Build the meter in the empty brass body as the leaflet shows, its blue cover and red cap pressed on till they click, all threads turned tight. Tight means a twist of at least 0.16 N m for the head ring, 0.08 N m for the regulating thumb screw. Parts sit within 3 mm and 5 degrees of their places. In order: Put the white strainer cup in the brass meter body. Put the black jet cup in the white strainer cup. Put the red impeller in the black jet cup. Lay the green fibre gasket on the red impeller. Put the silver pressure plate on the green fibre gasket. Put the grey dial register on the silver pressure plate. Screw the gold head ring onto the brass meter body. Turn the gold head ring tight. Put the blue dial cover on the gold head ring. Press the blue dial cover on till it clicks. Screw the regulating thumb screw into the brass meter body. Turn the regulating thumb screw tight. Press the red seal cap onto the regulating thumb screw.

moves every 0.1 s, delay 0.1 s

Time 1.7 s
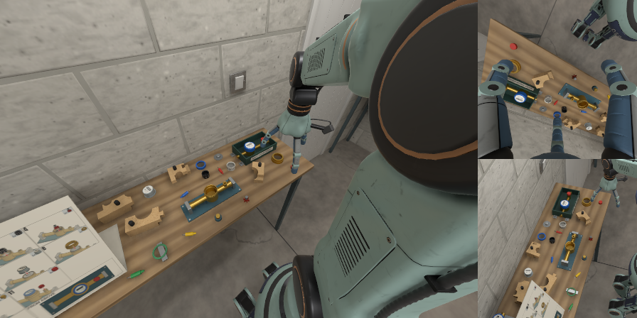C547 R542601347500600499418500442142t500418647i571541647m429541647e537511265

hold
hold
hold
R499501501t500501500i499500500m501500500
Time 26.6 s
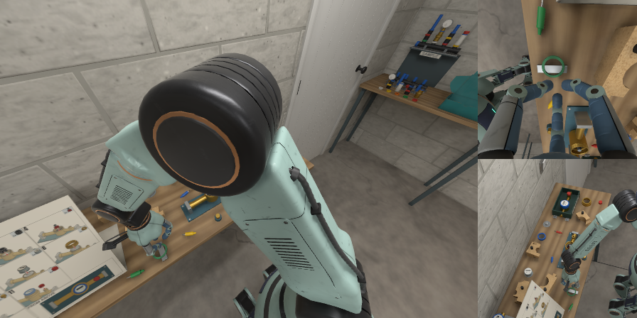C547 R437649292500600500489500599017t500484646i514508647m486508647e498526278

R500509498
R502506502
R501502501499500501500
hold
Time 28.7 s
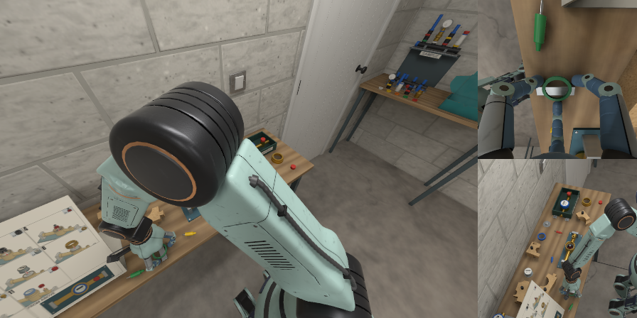C547 R435663289500600500490500600051t500467647i529517647m471517646e489533279

Rt500505500i496497500m504498500
Rt500505500i496497500m503498500
R500499500t500502499i498499499m501499499
R500496500t500505498i493496497m506496498
R501487501t500508497i489493496m510494497
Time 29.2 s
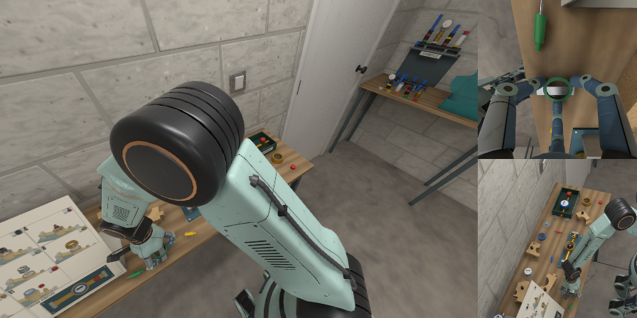C547 R435662289500600500490500600046t500470647i527516647m473516647e490532279

R503476504t500509497i489493496m511494496
R510465513
R518460525
R528469537m510495497
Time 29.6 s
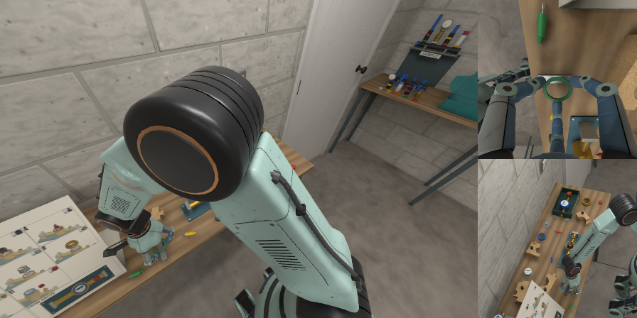C547 R437653291500600500490500600044t500471646i526515646m474515646e496527279

R534485545
R536494549501501499500
R536497549
R537498550
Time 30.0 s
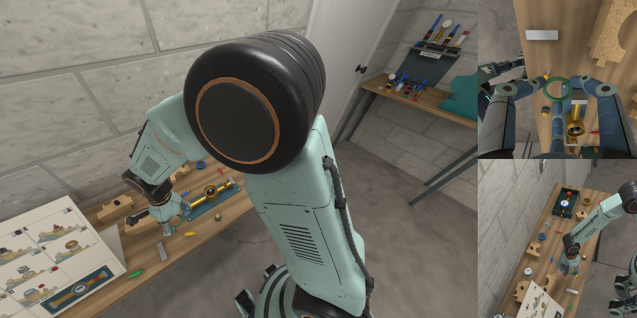C547 R453644312499600500491500600044t500471646i526515646m474515646e510522284

R537499550
R535500548
R532500545
R525501533
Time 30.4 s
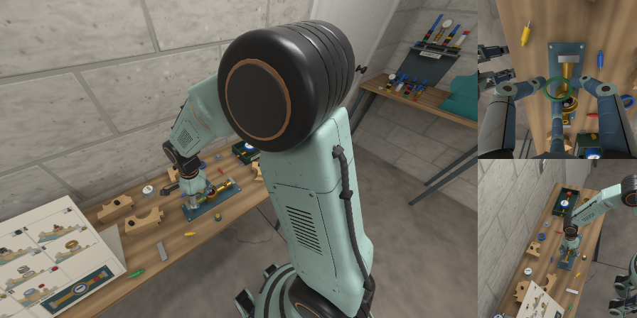C547 R466643331499600500491500600044t500471646i526515646m474515646e514522288

R517502522500501499500
R508505511
R502507504
R500505500501500500500
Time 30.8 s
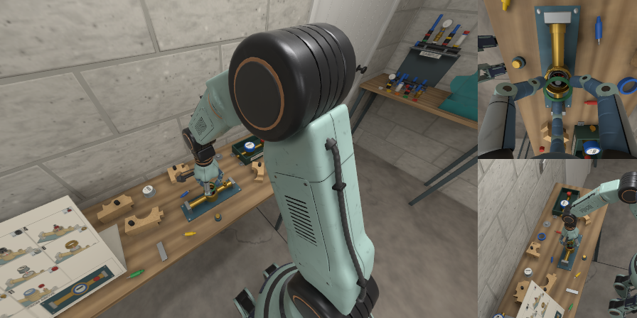C547 R474644341500600499492501600044t500471646i526515646m474515646e516523293

hold
hold
hold
R499502500
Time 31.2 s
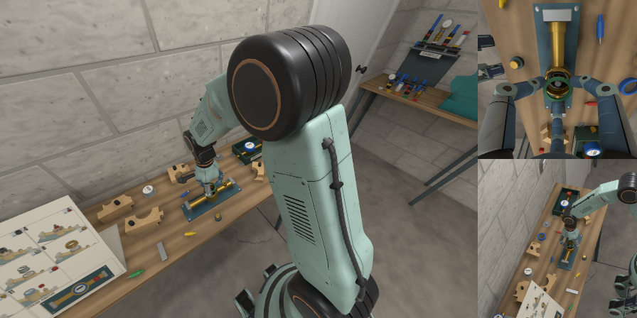C547 R474645341500600500492500600044t500471646i526515646m474515646e516523293

R499505500
R500506500
R500505500
hold
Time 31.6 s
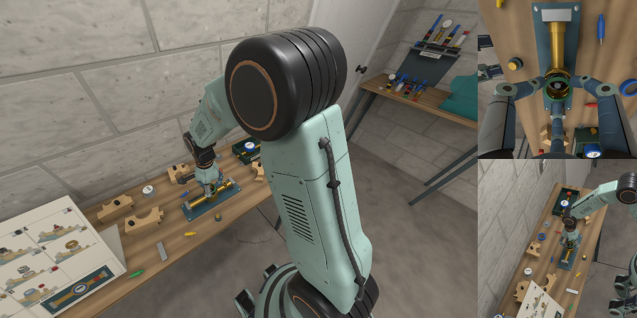C547 R474647341500600500492500600044t500471646i526515646m474515646e515524294

hold
hold
Rt500504499i494497499m505497499
Rt500501500i499500500m501500500
Rt500498500i502501500m498501500
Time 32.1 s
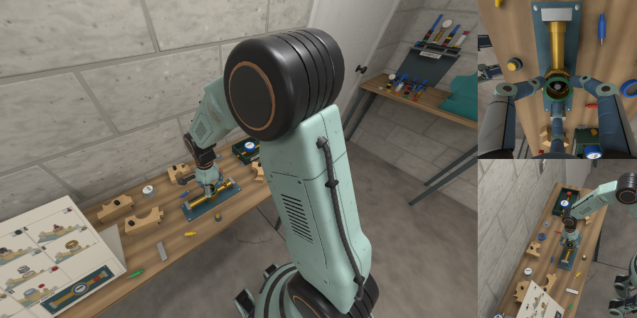C547 R474648341500600500492500600045t500471646i527516647m474516646e515524294

Rt500496500i504502500m497502500
Rt500489500i508504500m491505500
Rm492504500
hold
Rt500498500m498501500
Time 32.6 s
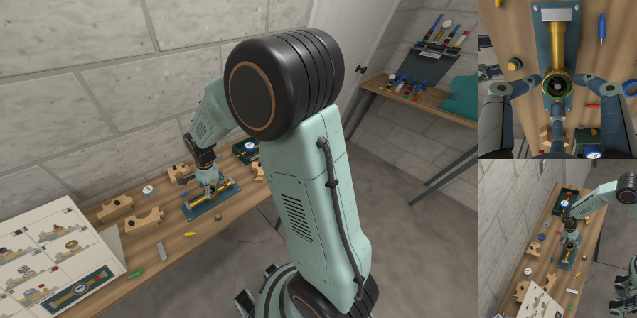C547 R474648341500600500492500600061t500461647i533519647m467520647e515524294

hold
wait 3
R500490505t500512500i489494500m510494500
R500481514
R501484533501498500500t500512500i489494500m510494500
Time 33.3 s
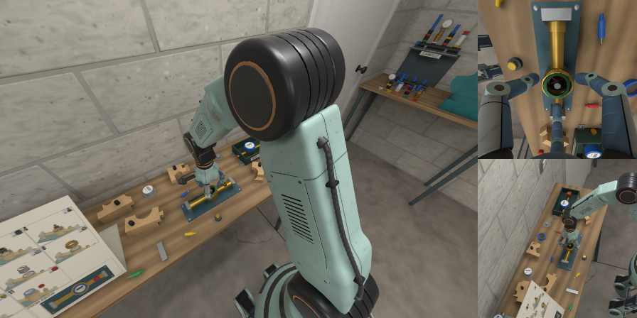C547 R474646342500600500492500600061t500462647i533519647m466519647e515524294

R501493551501496500500t500511500i490494500m510494500
R501502560501495500500t500503499i496498498m503498499
R501508563502495501500t500507498i491495497m508495497
R502510562502495501500t500501500i498499500m501499500
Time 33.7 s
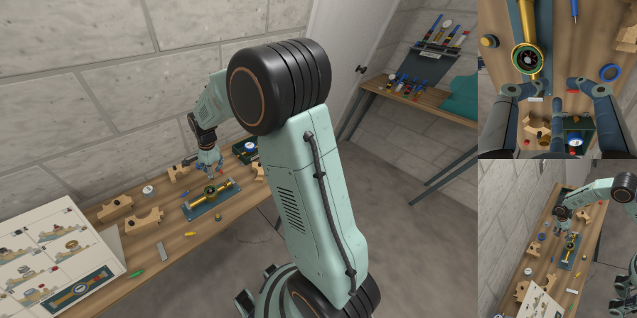C547 R474642361500600501487499599033t500476647i521512647m478513647e514529302

R502510561502494501500t500504499i495497499m505498499
R501511559502494501500t500501501i501500501m501500501
R501511556502495501500t500502500i498499500m502499500
R501509544502496501500t500500501i502501501m500500501
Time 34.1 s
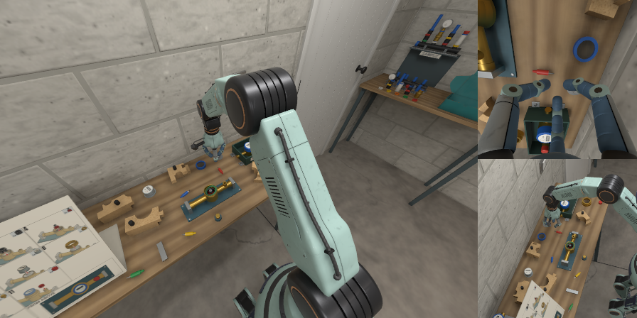C547 R475646388498600502479498598025t500479646i517510645m482511645e512543318

R501508531502497501500t500502499i497498499m502498499
R501508516502498500500t500499501i501501501m500500501
R502509507
R502506503t500499501m499501501
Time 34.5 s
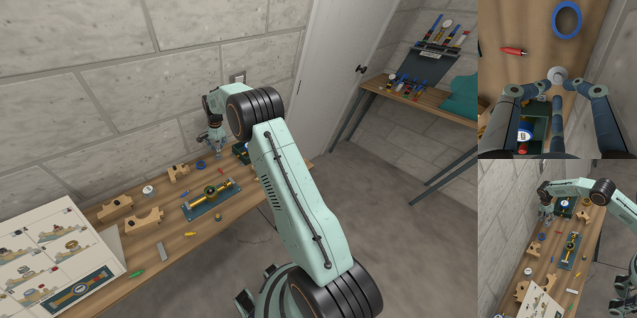C547 R475650402497600504474496597023t500480646i516509646m483510646e511554327

hold
hold
hold
R499505500
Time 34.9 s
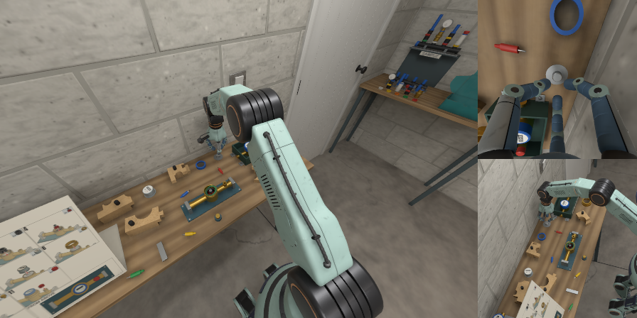C547 R476652403497600504474495596025t500479647i518510647m482511647e511555328

R498511500
R498518501
R499521501
R500518500
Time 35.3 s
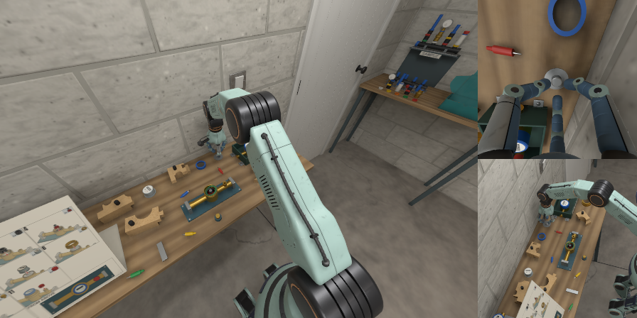C547 R475659403497600504474495596025t500479647i518510647m482511647e510558330

R500511500
R500507500
R500504500
hold
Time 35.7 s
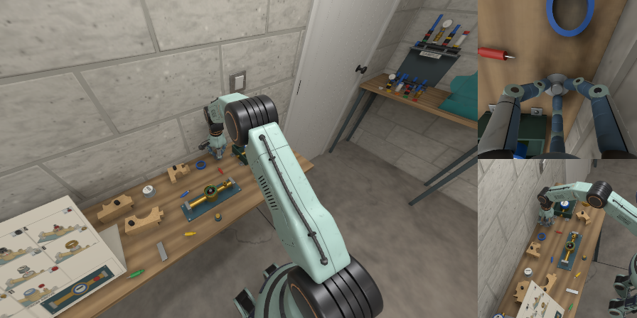C547 R475662403497600504474495596025t500479647i518510647m482511647e510560330

hold
R500500500t500505500i495497500m504497500
R500499499
Rt500505500i495497500m504497500
R499499500t500501500i499499500
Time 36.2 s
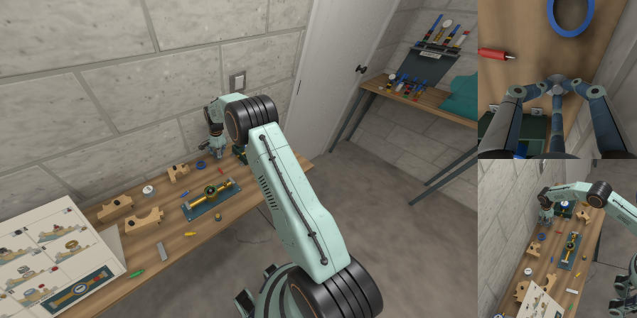C547 R475662403497600504474495596019t500483647i515509647m484509647e510560330

Rt500504498i495497497m505498497
Rt500507496i491494494m509495495
R501499500t500510495i488493493m512494494
R501496499t500509496
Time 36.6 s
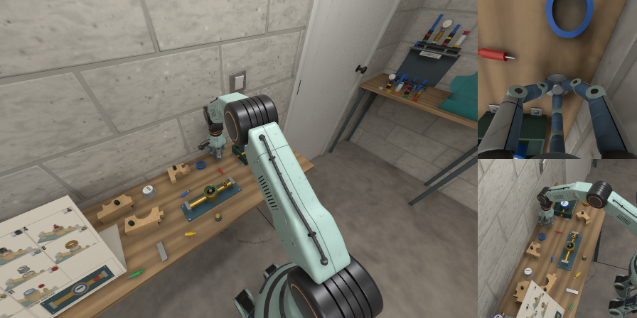C547 R475662403497600504474495596016t500484646i514508647m486508646e510560330

R500485497
R499474491t500507497i490494495m509495496
R499467472500499500500t500505498i492495496m507496497
R499468453499497500500t500506497m508496496
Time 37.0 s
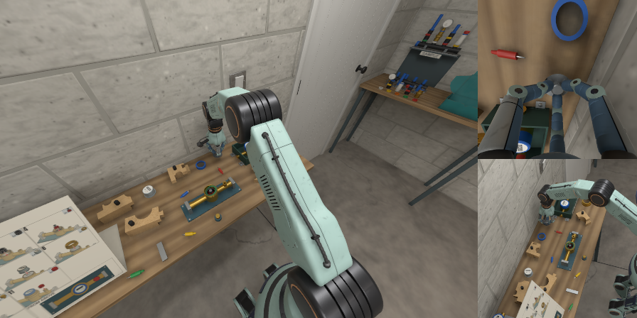C547 R475652397497600505474495596016t500484646i514508647m486508647e511550324

R499477441499496500500t500507497i490494495m509495495
R498487435499496499500t500508496m510495494
R498492433499496499500i489493494m511495494
R498493433498496499500m510495495
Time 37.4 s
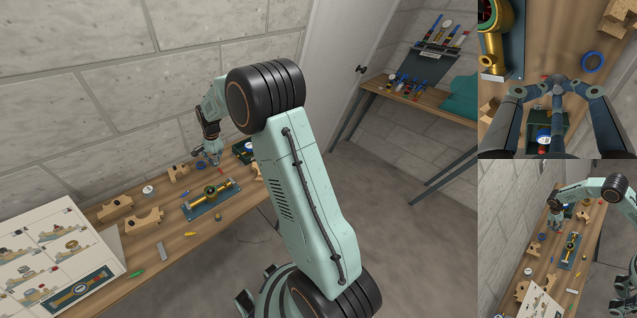C547 R474645374497600504469495595016t500484646i514508647m486508646e513536312

R499493435498496499500
R499494440498496499500
R499497453498497500500
R499499468499498500500
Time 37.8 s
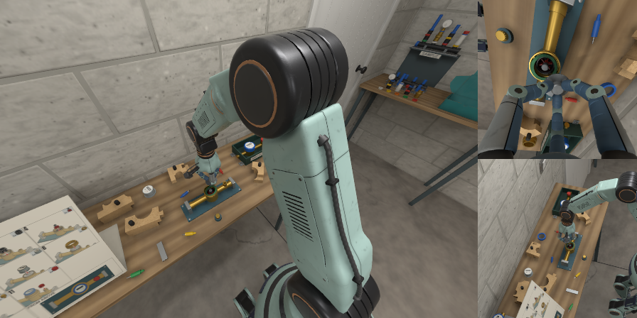C547 R474642348498600503463497593016t500484646i514508647m486508646e516524296

R499503484
R499506495t500507497i490494495m508495496
R500505500t500506498i492495496m506496497
R500502501499499500500
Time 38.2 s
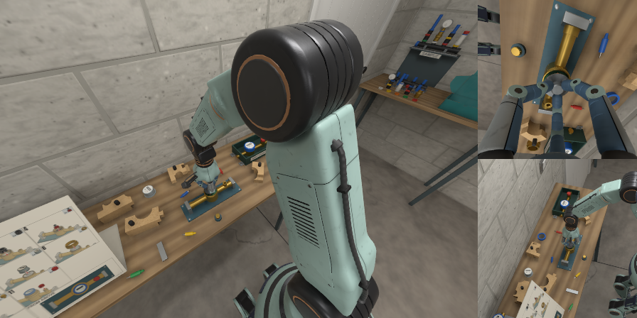C547 R474644341498600502462497593016t500484646i514508647m486508646e517522291

R500500500m507497497
hold
R500500500
R501504500
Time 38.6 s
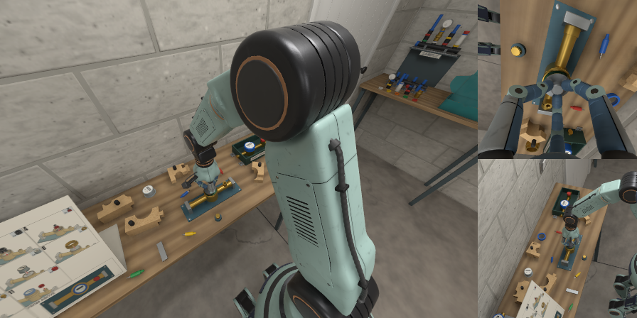C547 R474644341498600502461498592016t500484647i514508647m486508646e517522292

R501509501
R501510501
R500510500
R500510500
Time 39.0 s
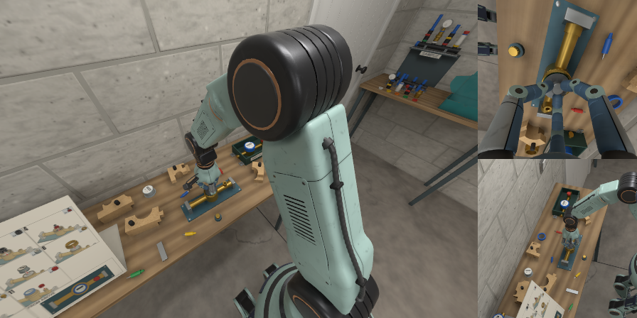C547 R474647342498600502461497592014t500485646i513507646m487508646e516523293

R500512500t500507497i491495496m508495496
Ri490495496m509494496
Rt500508497i490494495
R500509500
R500506500
hold
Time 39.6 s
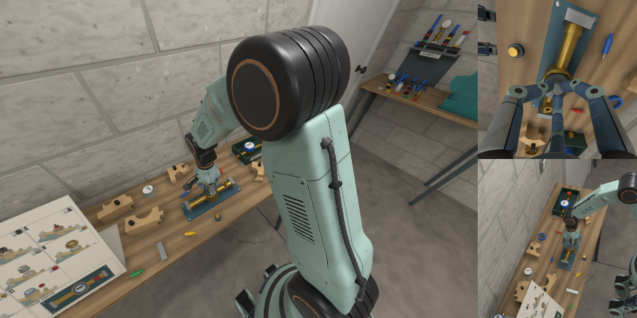C547 R474647342498600502461497592014t500485646i513507645m487508645e515523294

R500506500
hold
hold
R501499500
R502492501
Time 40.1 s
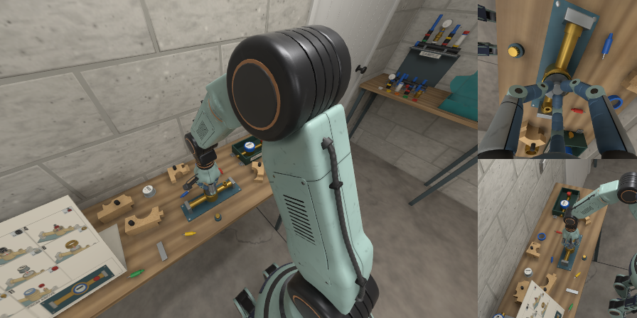C547 R474647342498600502461497592014t500485646i513507645m487508646e515523293

R511490502t500508496m510494495
R520491504t500504498i494497497m505497497
R525495505t500501500i498499500m502499500
R525498506i497499499m503499499
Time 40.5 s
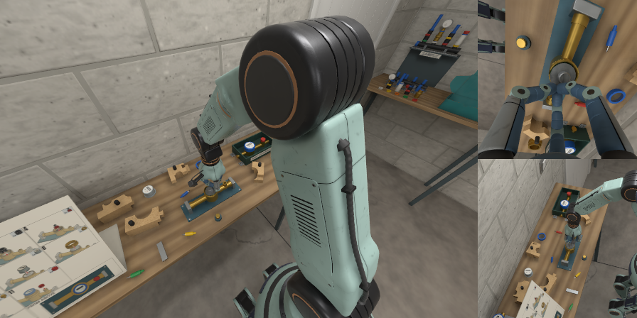C547 R480643343498600502461497592000t500491644i507503643m493504643e519521291

R520501504t500499503i502502504m498501504
R513501503t500500502i501501503m499501503
R507500501t500502502i500501503m500500503
Rt500504501i497499501m503498501
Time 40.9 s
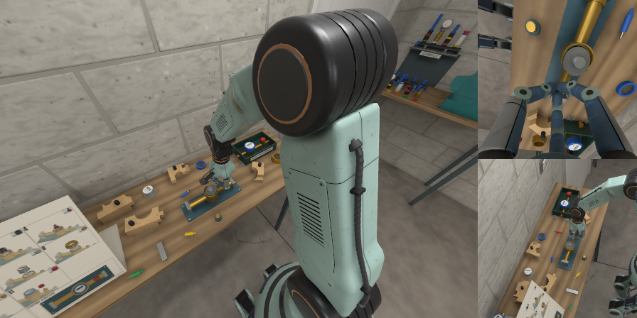C547 R488643344498600502461498592003t500490646i508504646m491505646e522520291

Rt500505500i496498500m504498500
Rt500502499i497498499m503498499
R500501500500502500500t500505497i494496496m507496496
R497505499500515500500
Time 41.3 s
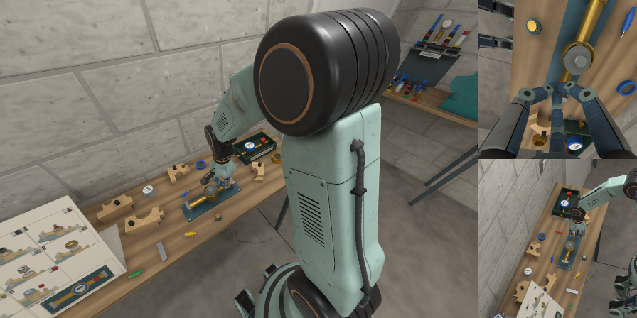C547 R488643344498600502462498593000t500492647i506504647m493504647e523520291

R493509497499530501500i494497497
R491510497499540501500t500505498m506497497
R491508497499543501500
R493504498499534501500
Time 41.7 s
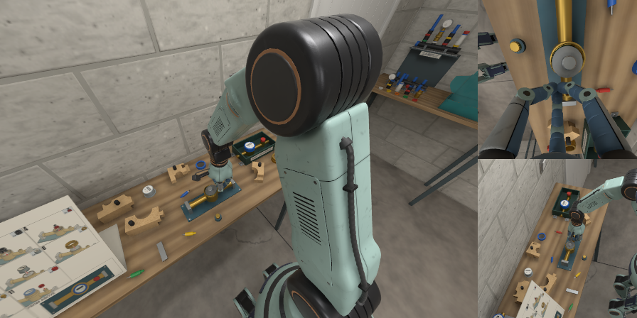C547 R485647343498600502507498600000t500493647i506504647m493504647e521521292

R495501499499522501500
R496501499500511500500
R497501499
R498500499
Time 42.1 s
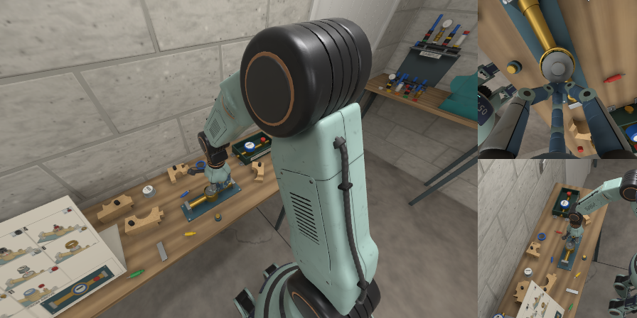C547 R483647343498600502536499593000t500493647i506504647m493504647e519522293

hold
R499500500t500507496i491494494m510494494
Rt500506497i492494495m509495495
Rt500508495i490494493m511494493
R498500500t500503498i495497497m505497497
R498501500
R499501500
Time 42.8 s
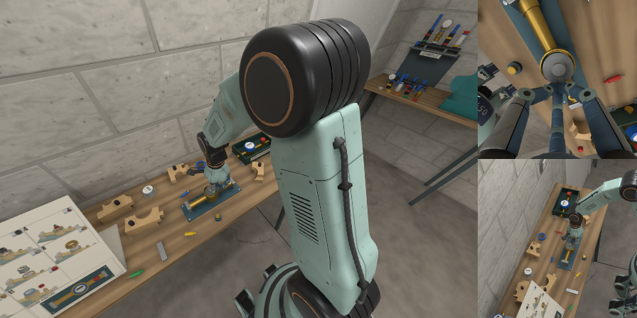C547 R482647343498600502535499594000t500493646i506504647m494504647e519522293

R499501500t500505498i494496497m507496496
R498501500t500508496i489494494m511494493
Rt500510495i488493492m513493492
Rm513492492
Ri488492493
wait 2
R502500501
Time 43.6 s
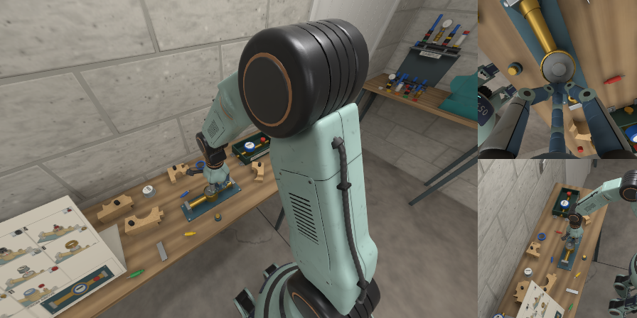C547 R482647342498600502535499594000t500494646i506504647m494504647e519522293

R505498501
R505494501
R503491501
R501490500
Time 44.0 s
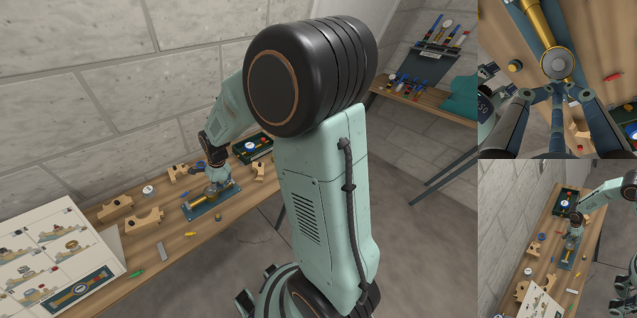C547 R484646343498600502535499594000t500494646i506504647m494504647e520521292

R501492500
R500496500
hold
Rt500507497i491494495m509495495
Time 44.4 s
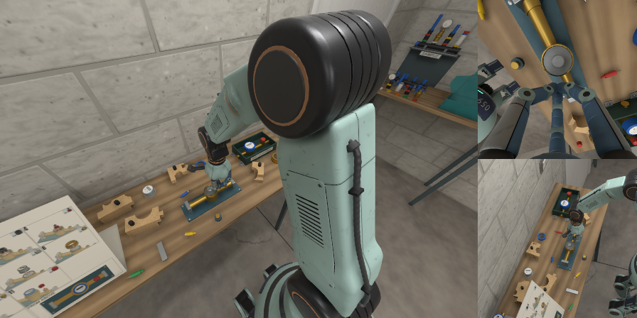C547 R484643343498600502535499594000t500494646i506504647m494504647e521520290

Rt500503498i496497497m505497497
R500501499500502500500
R501505496500510501500
R501509493499517501500t500504498
R500510494499513500500
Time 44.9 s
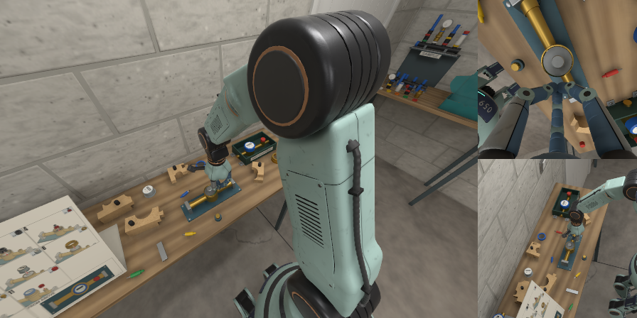C547 R484644342498600502541499591000t500493647i506504647m493504647e521520290

R499510498500505500500
R499507500m505498497
R498503500
R497500500
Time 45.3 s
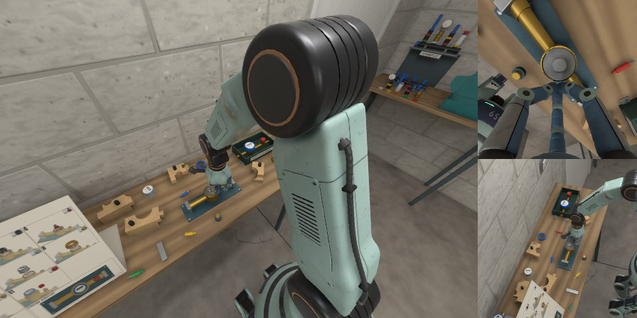C547 R484648341498600502551500586000t500493647i506504647m493504647e520521292

R496500500
R496500501
R495500501t500505498i494496497m507496497
Rt500508496i490493494m511493494
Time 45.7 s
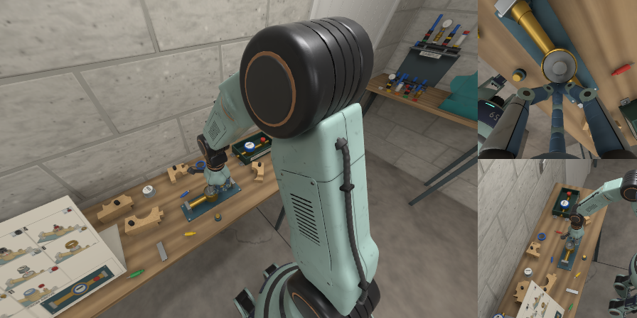C547 R482648341498600501551500586000t500493646i506505647m493504647e519522292

Rt500509495i489492493m513492492
Ri488491493
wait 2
R500498502t500507496i491493493m511494493
R504496501t500498499i500498497m502499497
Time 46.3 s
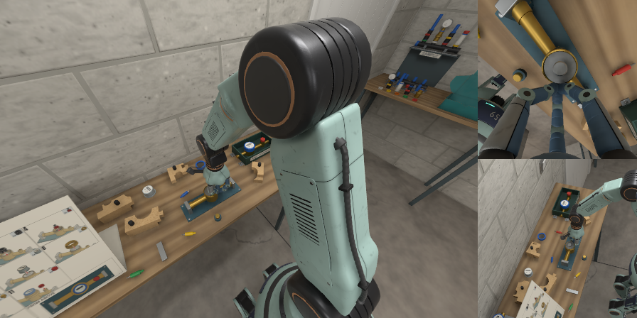C547 R482648340498600501551500586000t500494646i505505647m493504647e519522292

R504491501500500500500t500488500i510504499m492505499
R500487500500500498500t500486500i513507500m488507500
R490486500499500493500t500488501i511506501
R481489501499500489500
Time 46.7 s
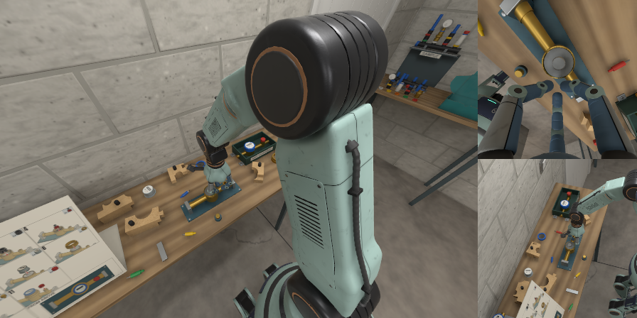C547 R483644341500600501551499586018t500482646i514508646m486508646e520520290

R475494502499500487500
R474497502500501486500
R480499501500501489500
R486500501500500493500
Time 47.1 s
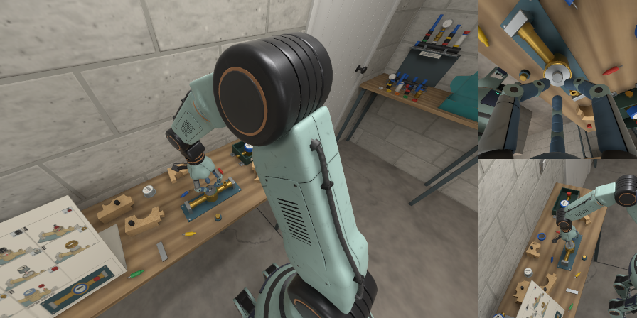C547 R473641341520598501551489586027t500478647i518511646m482511647e512525293

R494500501500500497500
R498500500
R500499500500500500500
hold
R500500500
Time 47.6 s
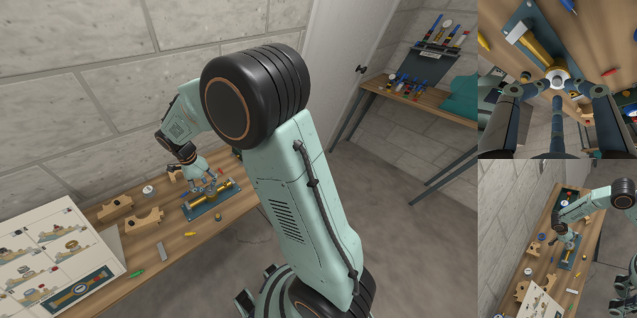C547 R471641342524597500550487586027t500478647i518511646m481511647e507528295

hold
R500501500
R501504500
R502508500
R503511500
R503512500
